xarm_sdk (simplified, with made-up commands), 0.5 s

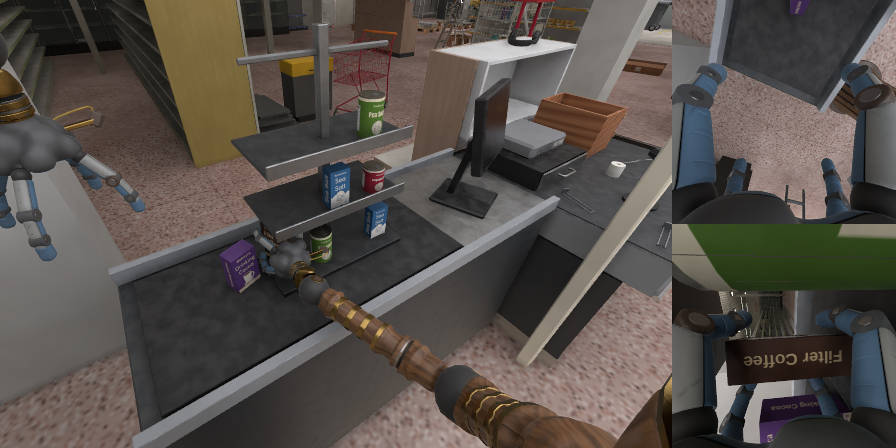R 936 -2 100, 95 29 -11, -28 66 -70, 124, tips 0 -72 179, 72 0 179, 0 72 179, -72 0 179. L 699 356 442, 0 0 -100, 0 -100 0, 195, tips 0 110 179, 110 0 179, 0 -110 179, -110 0 179. Camera 122 -17 798, 76 -18 -63, -23 -97 0
right.set_servo_cartesian([935.9, -1.9, 99.6, -98.7, 44.8, -79.0])
right.set_gripper_position(538)
right.move_thumb(0.0, -71.7, 178.8)
right.move_index(71.5, 0.0, 178.6)
right.move_middle(0.0, 71.5, 178.6)
right.move_ring(-71.7, 0.0, 178.7)
left.set_servo_cartesian([698.6, 356.3, 442.0, 180.0, 0.2, 0.0])
left.set_gripper_position(850)
left.move_thumb(0.0, 109.7, 178.8)
left.move_index(109.8, 0.0, 178.8)
left.move_middle(0.0, -109.7, 178.9)
left.move_ring(-109.8, 0.0, 178.8)

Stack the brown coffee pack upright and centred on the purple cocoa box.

right.set_servo_cartesian([935.6, -1.0, 99.4, -98.6, 44.8, -79.0])
right.set_gripper_position(429)
right.move_thumb(0.0, -58.4, 178.9)
right.move_index(58.5, 0.0, 178.6)
right.move_middle(0.0, 58.5, 178.6)
right.move_ring(-58.7, 0.0, 178.7)
left.set_servo_cartesian([698.6, 356.3, 442.0, 180.0, 0.1, 0.0])
